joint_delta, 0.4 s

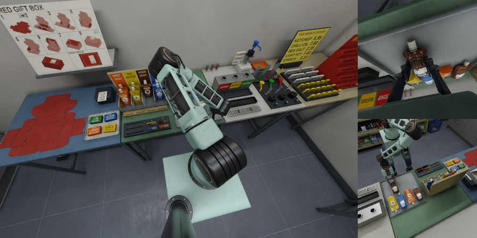R joints -20 76 -52 134 -41 -72 50, 437 -170 31, 55 -1 -84, 0 100 0, 41. Torso joints 439. Base. Camera -15 121 758, 49 -10 -87, -20 -98 0

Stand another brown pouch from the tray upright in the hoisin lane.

R497489491496472517517490 B500500500
